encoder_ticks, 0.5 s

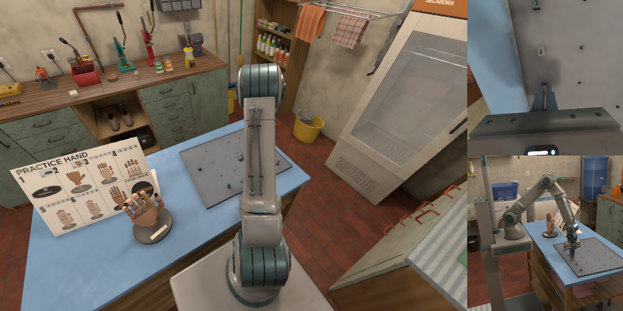R joints 30 43 -9 115 16 23 -140, 423 -273 38, 0 0 -100, 100 -2 0, 3. Torso joints 605. Base. Camera -8 109 776, 58 -35 -74, -51 -86 0
2384,2536,1944,3356,2234,2312,455,3,605,0,0,2048

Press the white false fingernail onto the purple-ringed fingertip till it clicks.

2256,2401,1900,3452,2224,2354,520,6,606,0,0,2048
